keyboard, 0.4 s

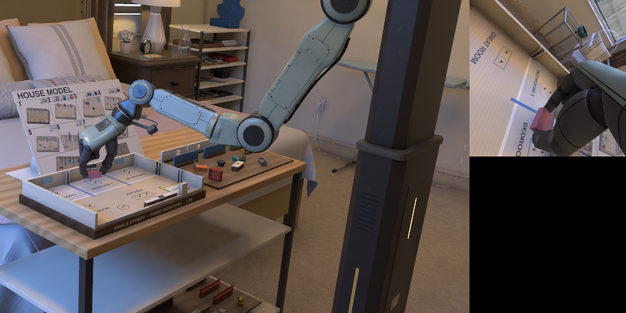R -347 577 1576, -17 96 23, -78 1 -62, 20, tips 20 28 149, 20 82 150, 8 54 76, -14 51 68. Base. Camera 658, 3 30 95, 100 -10 0

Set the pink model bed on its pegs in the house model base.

> a65 f15 s48 q13 x15 thumb 0 -3 1 index 0 3 0
